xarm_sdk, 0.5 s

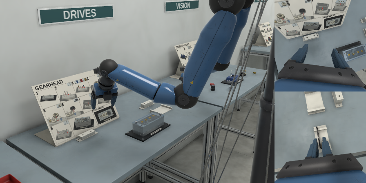R 408 -465 58, 22 49 -84, 95 -31 7, 17. L 587 193 194, 37 -33 -87, -67 -74 0, 80. Base. Camera -66 1217 677, 40 -85 -33, -91 -42 -1
right.set_servo_cartesian([407.7, -465.1, 57.6, 175.4, -32.5, 74.2])
right.set_gripper_position(156)
left.set_servo_cartesian([587.3, 193.0, 194.3, -179.9, -30.1, -42.0])
left.set_gripper_position(727)
base.move(0.0, 0.0, 0.0)

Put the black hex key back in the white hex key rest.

right.set_servo_cartesian([423.2, -495.1, 84.1, 158.6, -0.2, 72.9])
right.set_gripper_position(541)
left.set_servo_cartesian([587.0, 193.4, 194.4, -179.9, -30.1, -42.0])
base.move(0.0, 0.1, 0.0)
